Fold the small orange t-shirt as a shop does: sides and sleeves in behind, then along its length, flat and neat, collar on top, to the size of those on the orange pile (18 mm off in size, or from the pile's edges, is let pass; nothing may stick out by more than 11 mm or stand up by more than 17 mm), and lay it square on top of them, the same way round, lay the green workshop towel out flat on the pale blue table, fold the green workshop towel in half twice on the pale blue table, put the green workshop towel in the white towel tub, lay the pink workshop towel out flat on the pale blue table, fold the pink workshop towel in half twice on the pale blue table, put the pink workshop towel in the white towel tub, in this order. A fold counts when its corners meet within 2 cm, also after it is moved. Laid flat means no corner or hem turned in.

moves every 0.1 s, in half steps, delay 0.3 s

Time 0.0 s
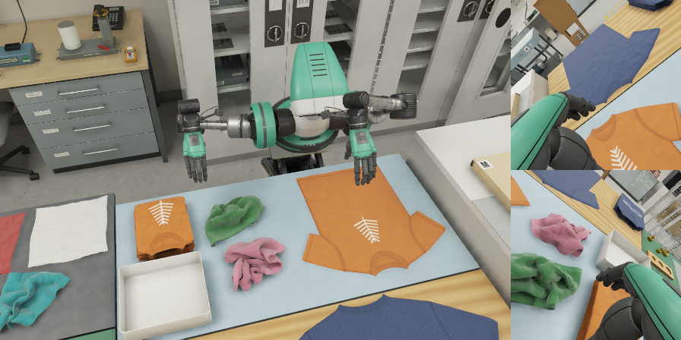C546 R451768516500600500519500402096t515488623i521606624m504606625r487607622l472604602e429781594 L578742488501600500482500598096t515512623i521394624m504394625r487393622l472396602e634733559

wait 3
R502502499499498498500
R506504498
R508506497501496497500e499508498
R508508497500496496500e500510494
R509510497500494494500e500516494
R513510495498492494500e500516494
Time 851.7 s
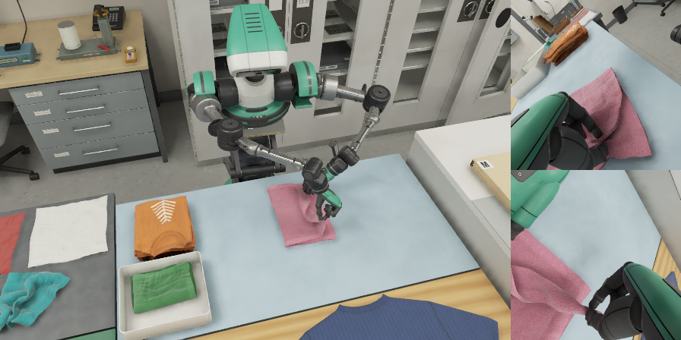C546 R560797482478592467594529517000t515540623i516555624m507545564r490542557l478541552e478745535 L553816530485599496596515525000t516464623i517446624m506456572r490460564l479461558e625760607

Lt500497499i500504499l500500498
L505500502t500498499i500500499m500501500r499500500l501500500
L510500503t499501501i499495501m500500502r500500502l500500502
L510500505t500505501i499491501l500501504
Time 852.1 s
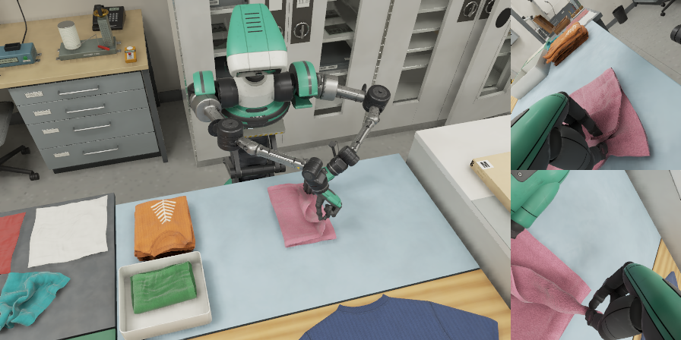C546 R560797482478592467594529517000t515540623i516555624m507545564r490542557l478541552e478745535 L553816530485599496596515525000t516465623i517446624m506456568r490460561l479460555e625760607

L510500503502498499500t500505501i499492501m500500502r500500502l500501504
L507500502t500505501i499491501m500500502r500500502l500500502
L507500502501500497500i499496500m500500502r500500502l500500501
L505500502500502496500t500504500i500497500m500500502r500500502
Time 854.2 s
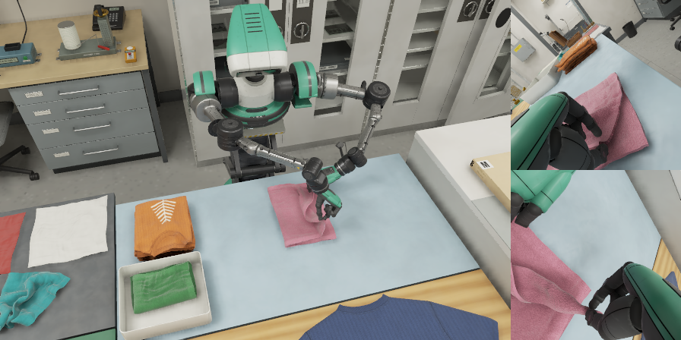C546 R560797482478592467594529517000t515540623i516555624m507545564r490542557l478541552e478745535 L557814531468594492591533524011t515472624i516435625m507456573r490460564l479461558e626759613

L477494496498500507500l500500501
L479494495502500493500
L486494497503500486500
L493496498502500489500
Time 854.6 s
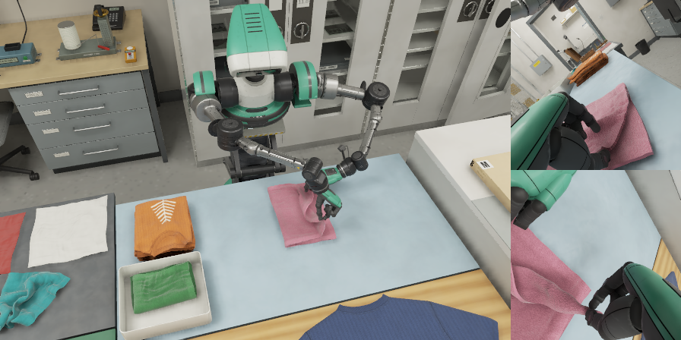C546 R560797482478592467594529517000t515540623i516555624m507545564r490542557l478541552e478745535 L553813530457589489586545523015t515474624i516432625m507457574r490460566l479461560e625761613

L498498501502500493500
hold
hold
L498500501502500493500e500492494
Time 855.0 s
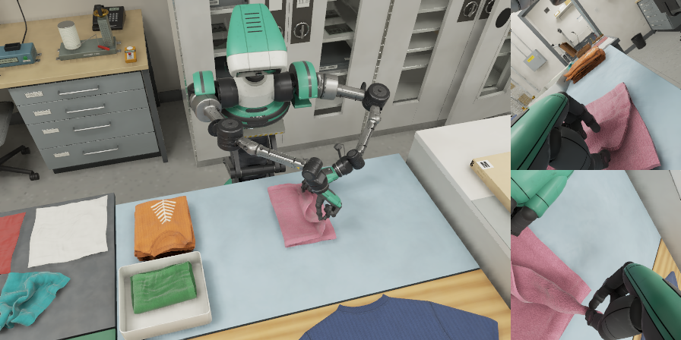C546 R560797482478592467594529517000t515540623i516555624m507545564r490542557l478541552e478745535 L552813529464593490590538523015t515474624i515432625m507457574r490460566l479461560e625760611

L496502500504500488500
L496502500505500483500t500495499i500504499m500500499r500500499l500500499
L496504501506500483500t500499500i499499500m499500500r499500500l501500500
L496500500506500481500t500496499i500503499m500500499r500500499l500500499
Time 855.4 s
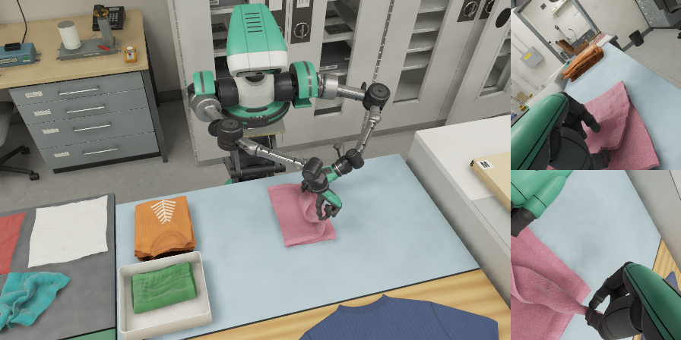C546 R560797482478592467594529517000t515540623i516555624m507545564r490542557l478541552e478745535 L552813529468594491591533524015t515474624i515432625m507457574r490460566l479461560e625759610

L496500500504500482500t500502501i500498501m500500501r500500501l500500501
L496502500505500483500t500497500i500503500m500500499r500500499l500500499
L496502500505500483500t500501501i500500501m500500501r500500501l500500501
L496502500505500483500t500495499i500504499m500499500r500500499l501500500
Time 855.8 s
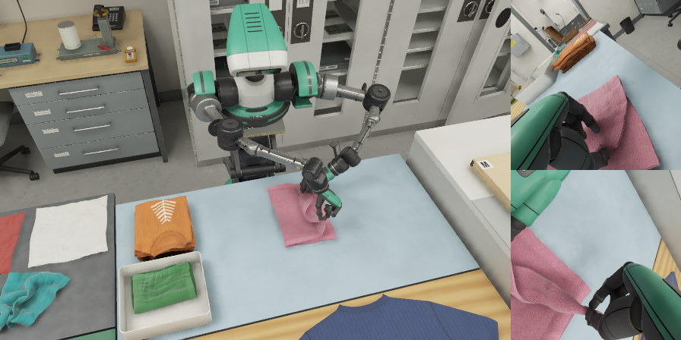C546 R560797482478592467594529517000t515540623i516555624m507545564r490542557l478541552e478745535 L551814529480598495595521525011t515471624i515434625m506457574r490460566l479461559e625759607

L496500500503500486500t501490497i501510497m500500498r500499498l500500498
L496500500503500490500t501484495i502516495m500500497r500500497l501500497
L496502500t501487496m500500497r500500497
L497502499501500497500t501492498m500500497r500500497l501499497
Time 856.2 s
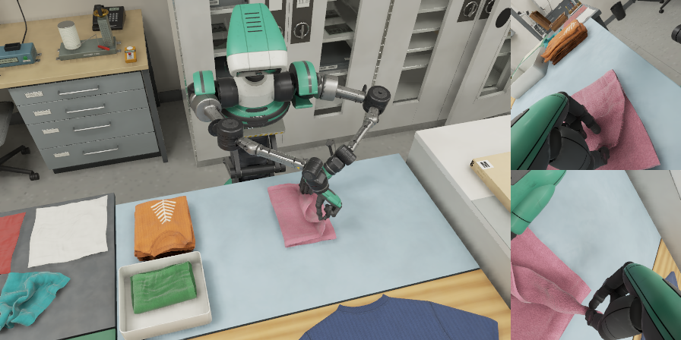C546 R560797482478592467594529517000t515540623i516555624m507545564r490542557l478541552e478745535 L551814529490600498596510525004t515467623i516439624m506456573r490460565l479461559e624759604

Lt501492498i501507498m500500497r500500497
L498498501499500503500t501491497m500500497r500500497l500500498
L498498501498500505500t501491497i502509497m500500497r500500497l500500498
L498500501498500507500t501490497m500500497l500500498
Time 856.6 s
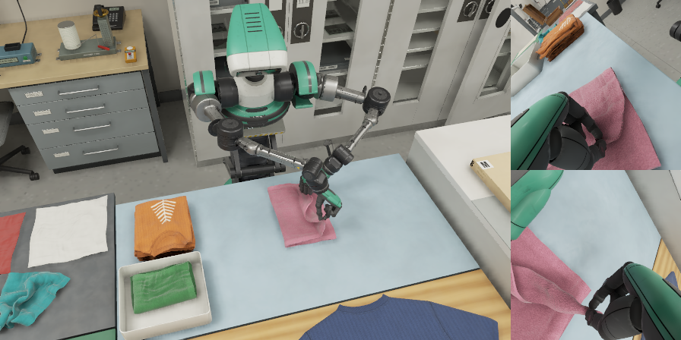C546 R560797482478592467594529517000t515540623i516555624m507545564r490542557l478541552e478745535 L551815529493600499596507526000t516460622i517445623m507456569r490460561l479460555e624759602

L498500501496500508500i502510497m500500497r500499498l500499498
L501498502496500512500t501489496m500500497
L503496501497500514500i501511496m500499498r499499498l500499499
L502498499498500511500t500488496m500499498l500499499
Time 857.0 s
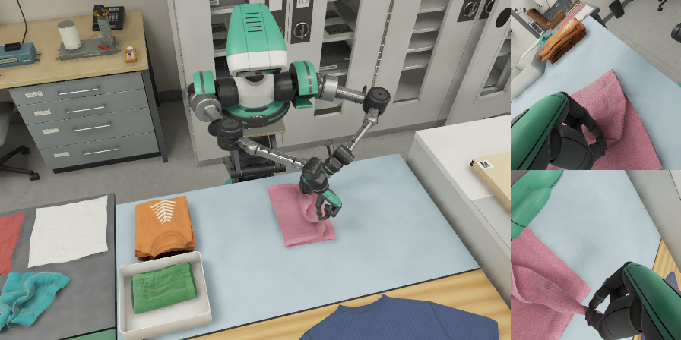C546 R560797482478592467594529517000t515540623i516555624m507545564r490542557l478541552e478745535 L550815529489599497596512525000t516460622i517445624m507456565r491460558l479460553e624760604

Li501511496r500499499
L500500500r500498499
Li502512495
Lt501487495
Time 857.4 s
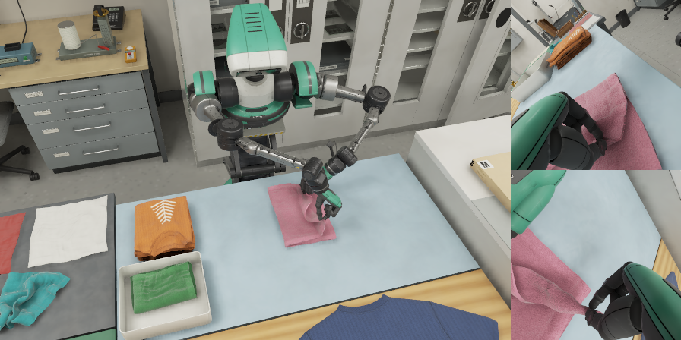C546 R560797482478592467594529517000t515540623i516555624m507545564r490542557l478541552e478745535 L550814529482598496595519525000t516460623i517445624m507455563r490459556l478459551e624760606

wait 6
L499494503
L499490503
L500484504499498498500
L500480504
L499476509500498500500
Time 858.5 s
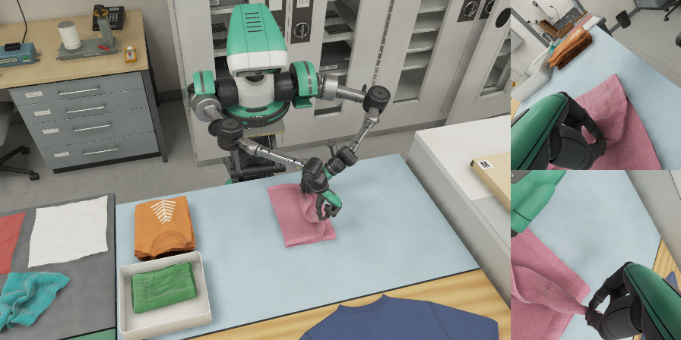C546 R560797482478592467594529517000t515540623i516555624m507545564r490542557l478541552e478745535 L550814529482598496595519525000t516460623i516445624m507455563r490457556l478458551e625760606

L498476511500498500500
L499476513500496500500
L499478515500494500500
L498478518500494500500
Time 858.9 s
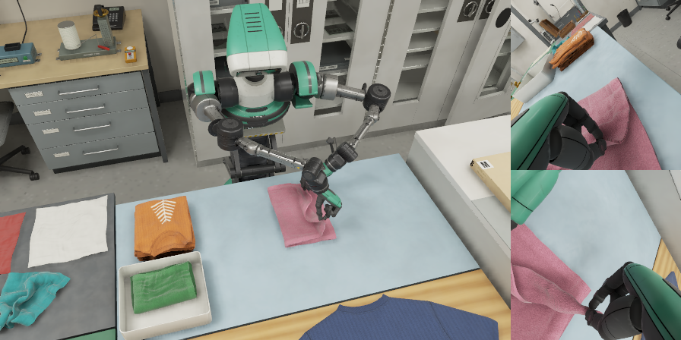C546 R560797482478592467594529517000t515540623i516555624m507545564r490542557l478541552e478745535 L550809531482598495595518527000t516460623i516445624m507455563r490457556l478458551e625758608

L499478520500494500500
L497480520500494500500
L499482522500494500500
L498482522501494502500
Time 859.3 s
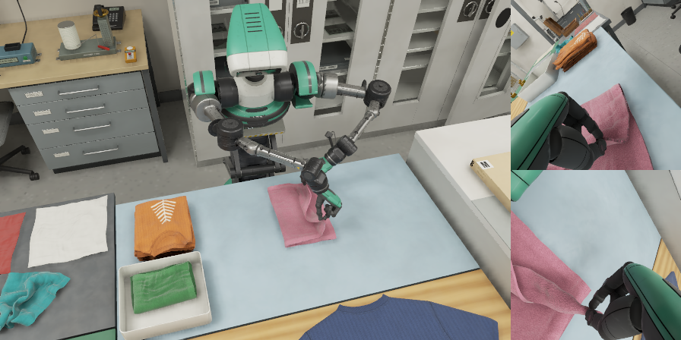C546 R560797482478592467594529517000t515540623i516555624m507545564r490542557l478541552e478745535 L550805534483598494594518530000t515460623i516445624m507455563r490457556l478458551e626756612

L498482522501492502500
L498484524500492500500
L498486524500490500500
L498488522500490500500
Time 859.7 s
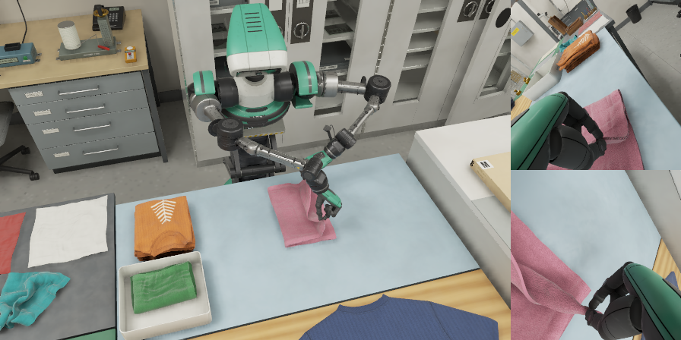C546 R560797482478592467594529517000t515540623i516555624m507545564r490542557l478541552e478745535 L549802538482598494592519535000t515460623i516445624m507455563r490457556l478458551e626753617

L497490520500490500500
L497490516500492500500
L499492513
L500496506500498500500
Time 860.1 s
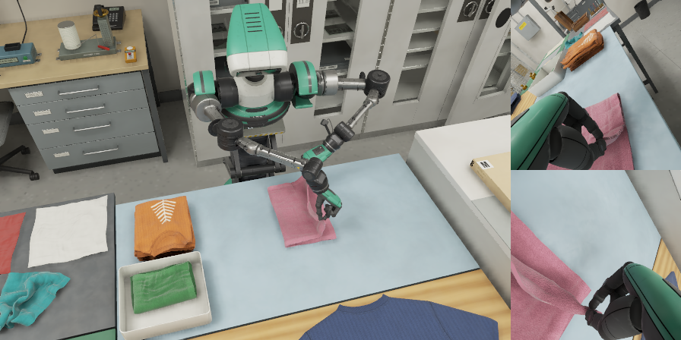C546 R560797482478592467594529517000t515540623i516555624m507545564r490542557l478541552e478745535 L549799543483598492589519541000t515460623i516445624m507455563r490457556l478458551e626751623

hold
hold
L498500501
hold
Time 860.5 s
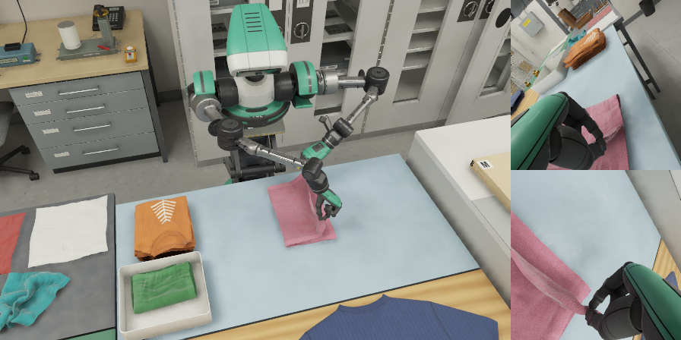C546 R560797482478592467594529517000t515540623i516555624m507545564r490542557l478541552e478745535 L549798544483598492588519543000t515460623i516445624m507455563r490457556l478458551e626750626

R501502502 L501500502
R504506500 L504504500
R506512500501500497500 L507508502
R508514499500500496500 L510512503
R510518498500500494500 L512514504500498500500
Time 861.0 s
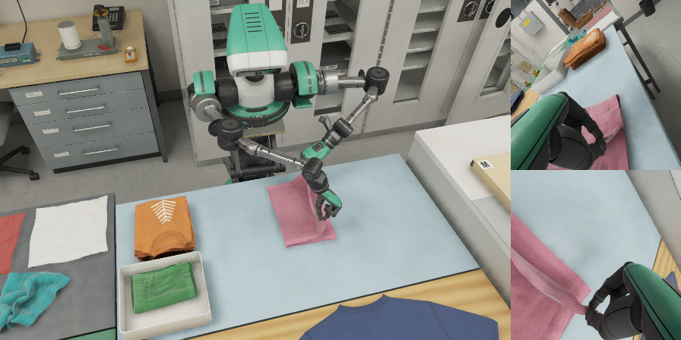C546 R560798482478592467594529517000t515540623i516555624m507545564r490542557l478541552e478745535 L549799544483598492588519543000t515460623i516445624m507455563r490457556l478458551e626750626

R511522500500500494500 L515516505
R513524501500500494500 L515518505
R513524501500500494500 L514520503
R513524501502500493500 L512522504
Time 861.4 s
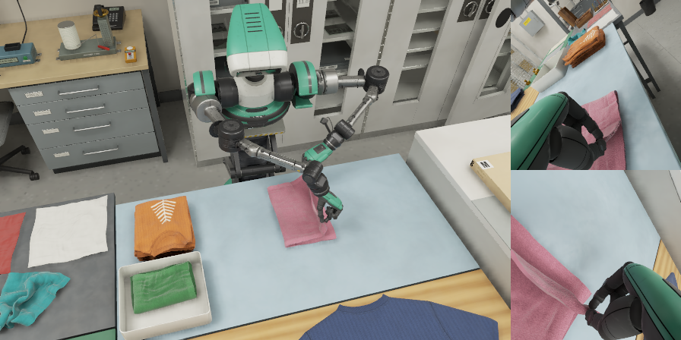C546 R562802482481592467595525517000t515540623i516555624m507545564r490542557l478541552e479748535 L551801545483598492588519544000t515460623i516445624m507455563r490457556l478458551e626749628

R511524502502500493500 L512522504
R511522502501500491500 L512522504
R511524502501500491500 L511524502
R510524503502500493500 L511524502
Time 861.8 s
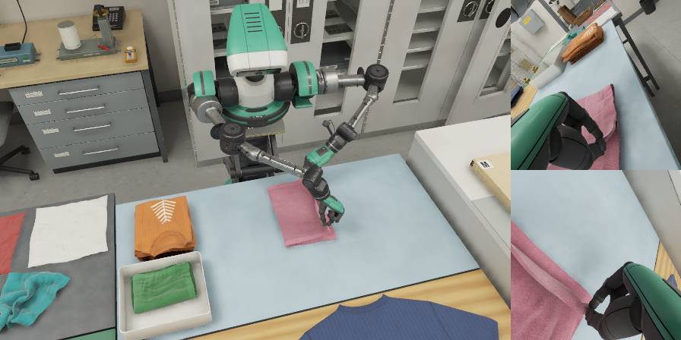C546 R565807482485593468596521517000t515540623i516555624m507545564r490542557l478541552e479751536 L554806546483598492588519544000t515460623i516445624m507455563r490457556l478458551e626749629

R510522503502500493500 L509522501
R509518501500500494500 L507518502
R506512500500500496500 L505514502
R503508501 L503508501
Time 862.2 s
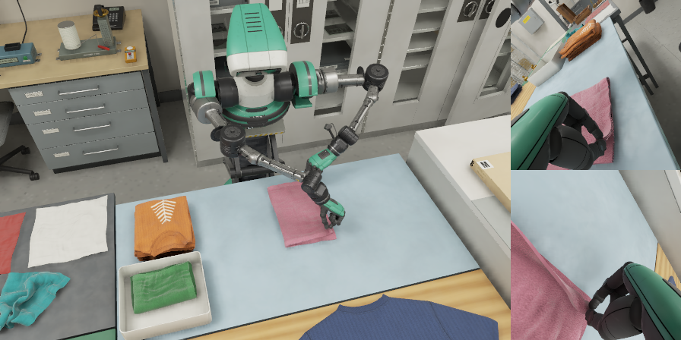C546 R567811482490594469597516517000t515540623i516555624m507545564r490542557l478541552e479754536 L556811546483598492588519544000t515460623i516445624m507455563r490457556l478458551e626749630

hold
R500500500499500498500 L500500500
hold
hold
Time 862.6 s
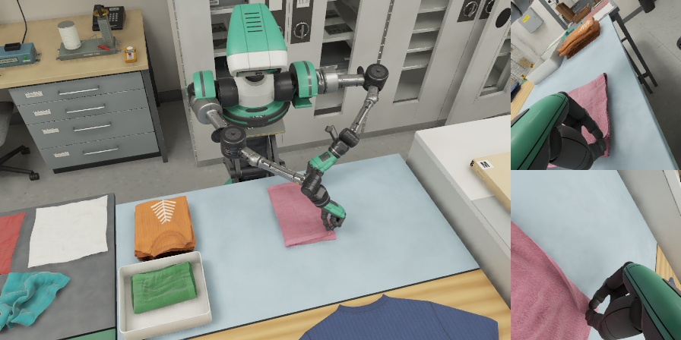C546 R568814483492595469598514517000t515540623i516555624m507545564r490542557l478541552e480756536 L557813546483598492588519544000t515460623i516445624m507455563r490457556l478458551e626749630

hold
R498492501 L497492499
R496482500 L494484500
R490472497 L489472498
R486466497 L486466497
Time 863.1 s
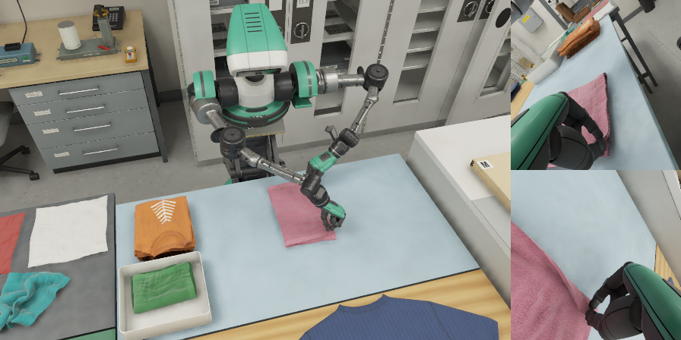C546 R568813482493595469598513517000t515540623i516555624m507545564r490542557l478541552e479756536 L557813546483598492588519544000t515460623i516445624m507455563r490457556l478458551e626749630

R483460495 L483460495
R482456496 L479458495
R479458495e476472487 L476456494501502502500
R476458494 L475458494
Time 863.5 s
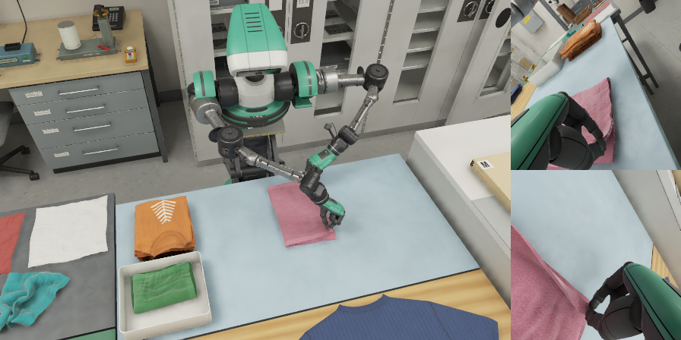C546 R566808482493595469598513517000t515540623i516555624m507545564r490542557l478541552e476753534 L555807546483598492588519544000t515460623i516445624m507455563r490457556l478458551e626749629

R474460493 L472460493500500500500
R472460493 L470460494
R469462492 L468460493501500497500
R467462491 L465462492
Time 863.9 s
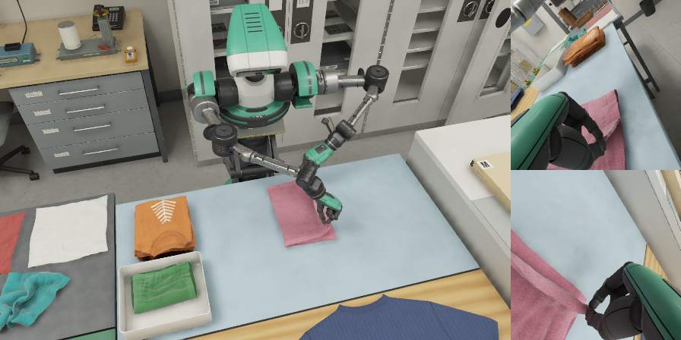C546 R562800481493595468598513517000t515540623i516555624m507545564r490542557l478541552e470748532 L551799545483598492588519543000t515460623i516445624m507455563r490457556l478458551e626750626

R464464490 L464464490501500497500
R462464490 L462466490e499502456
R460466491 L463468492501500497500
R461470493 L461470493i502512495
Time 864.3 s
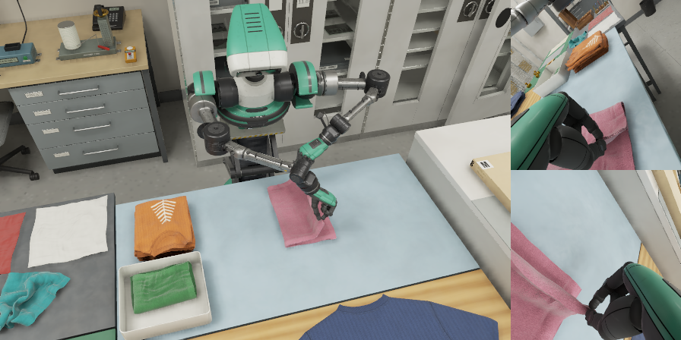C546 R556792479493595469598513517000t515540623i516555624m507545564r490542557l478541552e464745530 L544791543484598493588517543000t515460623i516445624m507455563r490457556l478458551e627751619

R461474493 L461472493502500499500
R460474491 L460474491
R459476492 L459476492501500497500
R459478492e463484499 L459478492
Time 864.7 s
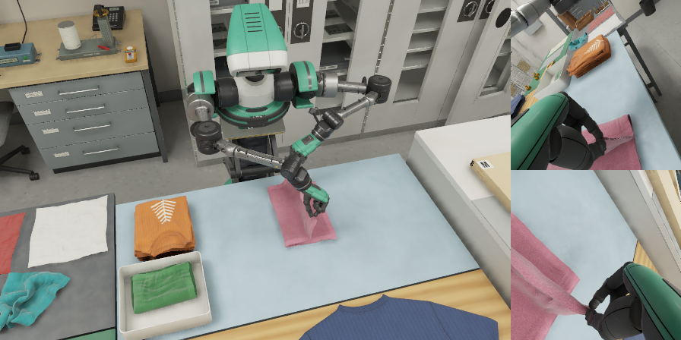C546 R548786477493595469598513517000t515540623i516555624m507545564r490542557l478541552e457742528 L537785541486599493589516543000t515460623i516445624m507455563r490457556l478458551e626752609

R457480493 L457478493
R455480493 L457480493e483492449
R455482493 L455482493499500498500e483492447
R454482491 L456484491501500497500e480490446
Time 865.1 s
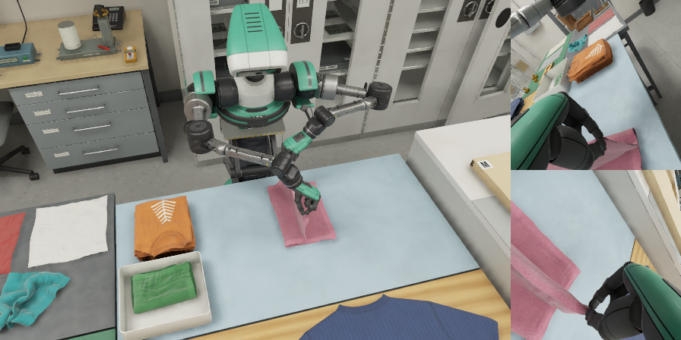C546 R540781475493595469598513517000t515540623i516555624m507545564r490542557l478541552e449740528 L529780540487599494589514544000t515460623i516445624m507455563r490457556l478458551e623752599

R456486491 L457486493
R459488492 L461488493
R468492495 L471490496
R478494498 L480494497
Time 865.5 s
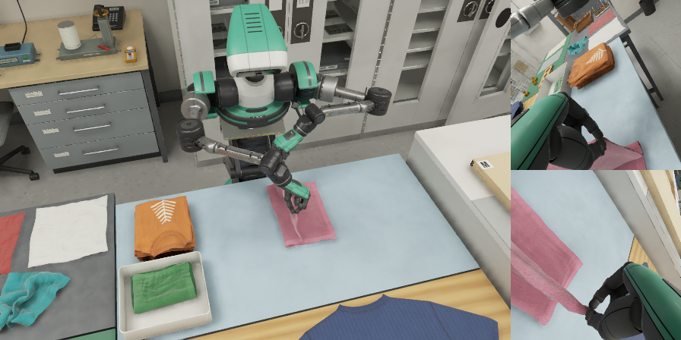C546 R531778474493595469598513517000t515540623i516555624m507545564r490542557l478541552e442739528 L520777538488599495589513544000t515460623i516445624m507455563r490457556l478458551e619750588

R489498500 L489498498
hold
hold
R500498500
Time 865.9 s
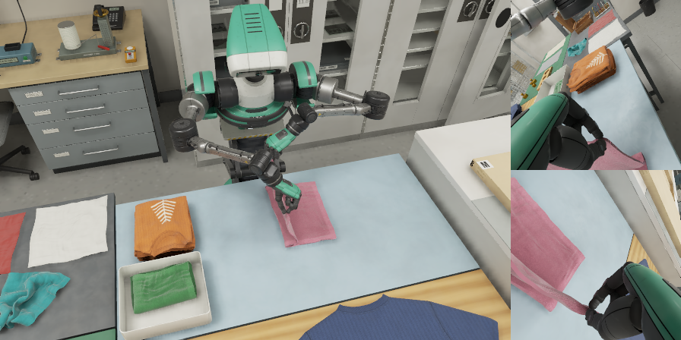C546 R525777473493595469598513517000t515540623i516555624m507545564r490542557l478541552e438739528 L514776537488599495589513544000t515460623i516445624m507455563r490457556l478458551e617750583

R500498500500498500500 L499498503
hold
hold
hold
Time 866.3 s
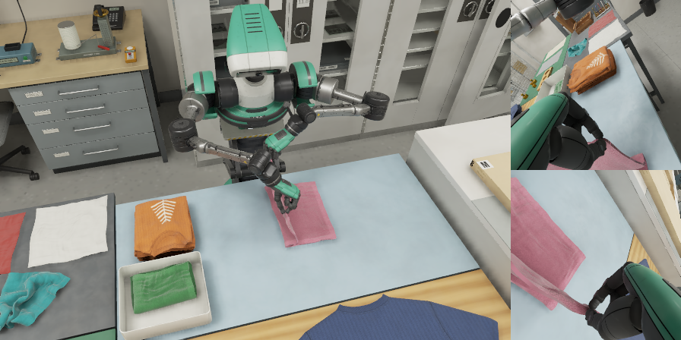C546 R525776473493595469598513517000t515540623i516555624m507545564r490542557l478541552e438739528 L514776537488599495589513544000t515460623i516445624m507455563r490457556l478458551e617750583

hold
hold
hold
hold
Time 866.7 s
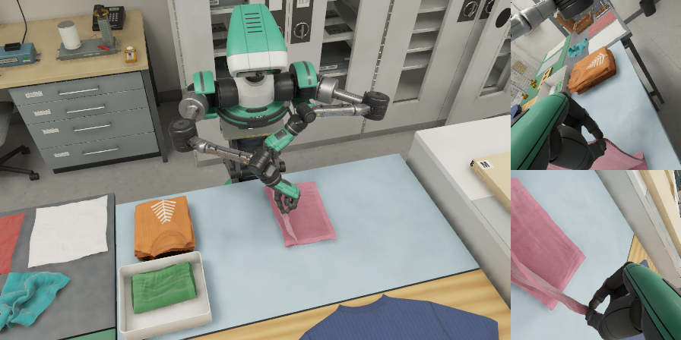C546 R525776473493595469598513518000t515540623i516555624m507545564r490542557l478541552e438739528 L514776537488599495589513544000t515460623i516445624m507455563r490457556l478458551e617750583

hold
hold
hold
hold
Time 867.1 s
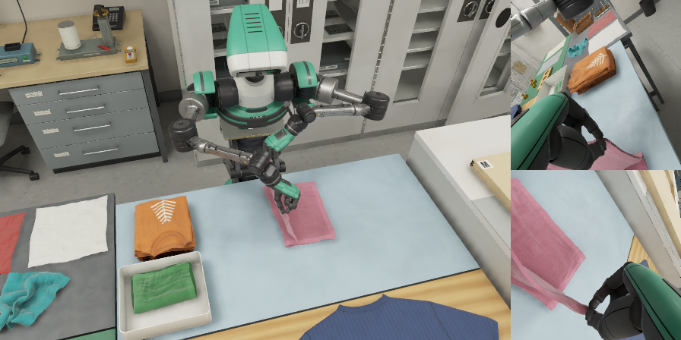C546 R525776473493595469598513518000t515540623i516555624m507545564r490542557l478541552e438739528 L514776537488599495589513544000t515460623i516445624m507455563r490457556l478458551e617750583

hold
hold
hold
R492496501 L496496500501500497500
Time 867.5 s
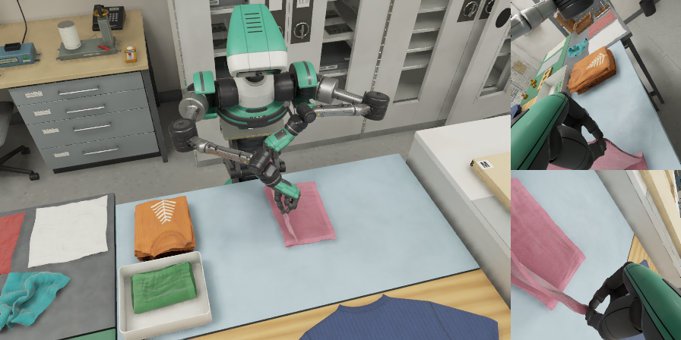C546 R525776473493595469598513518000t515540623i516555624m507545564r490542557l478541552e438739528 L514776537488599495589513544000t515460623i516445624m507455563r490457556l478458551e617750583

R485492499 L487492499
R473488495 L477488496
R466486495 L470486494
R461486493500502500500 L466488493501500497500
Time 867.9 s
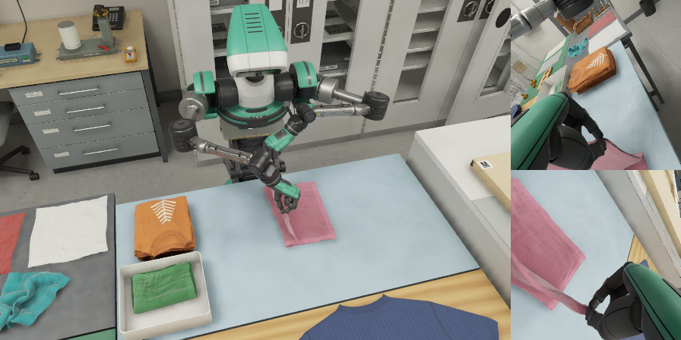C546 R524776473493595469598513518000t515540623i516555624m507545564r490542557l478541552e437739528 L514775537489599495589512544000t515460623i516445624m507455563r490457556l478458551e616749581

R459488494e469490507 L461492493
R457494493e469494507 L459494492501500497500
R455498493 L459496492499500498500
R455504493 L459502492499500498500
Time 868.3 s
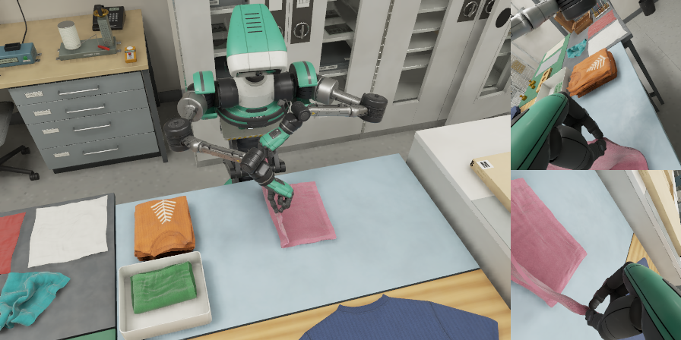C546 R518774471493595469598513517000t515540623i516555624m507545564r490542557l478541552e432739529 L508773536490599496589510544000t515460623i516445624m507455563r490457556l478458551e611747574

R457508493 L459510494501500497500
R460512491 L461514493
R466516493 L464516494
R473514495 L471516496499500498500
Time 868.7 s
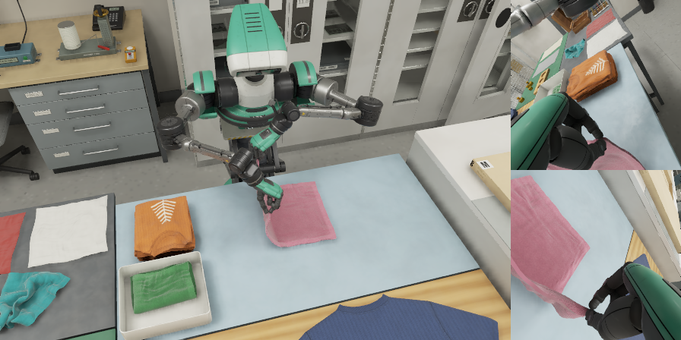C546 R509774470493595469598513517000t515540623i516555624m507545564r490542557l478541552e425740530 L499773534492600496590509544000t515460623i516445624m507455563r490457556l478458551e604746567

R482512498 L480512497
R489506498 L489506500
hold
L500500500
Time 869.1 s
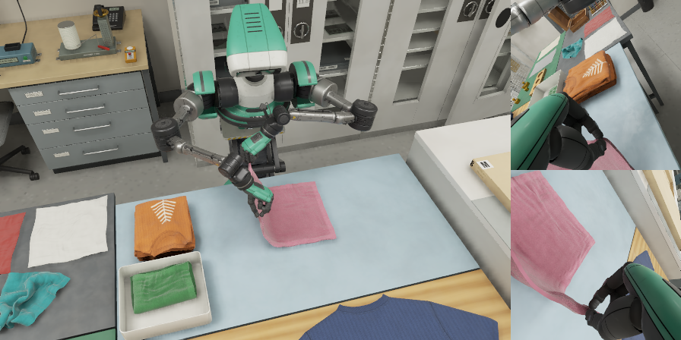C546 R502777469493595469598513517000t515540623i516555624m507545564r490542557l478541552e421742531 L493776533494600497590507544000t515460623i516445624m507455563r490457556l478458551e599746562

hold
hold
hold
hold
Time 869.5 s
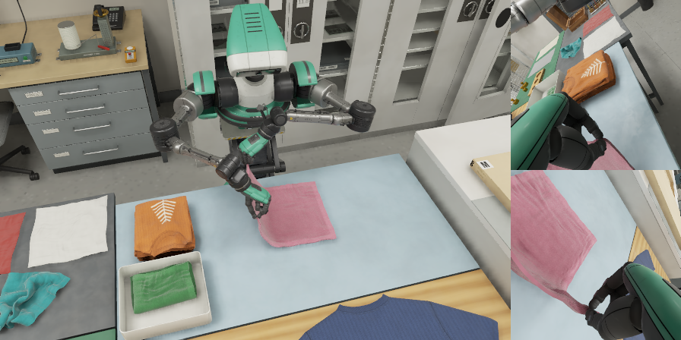C546 R501777468493595469598513517000t515540623i516555624m507545564r490542557l478541552e421742531 L492777533494600497590507544000t515460623i516445624m507455563r490457556l478458551e598747562

hold
hold
hold
hold
